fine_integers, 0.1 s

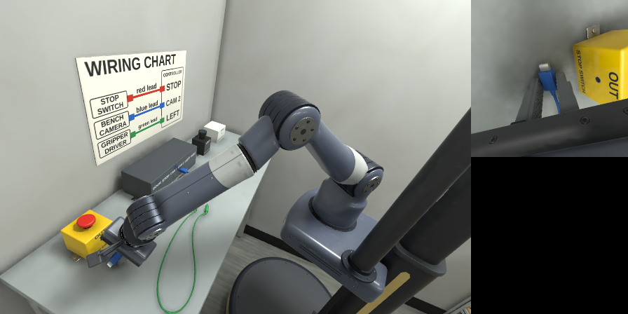R 427 555 20, 42 16 -89, 83 34 45, 21. Base. Camera 62 679 576, 46 -72 -53, -76 -62 18
42672,55494,2005,15794,23431,5511,2094,0,0,0

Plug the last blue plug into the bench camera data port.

42767,55586,1740,15773,23393,5575,1491,2,2,0
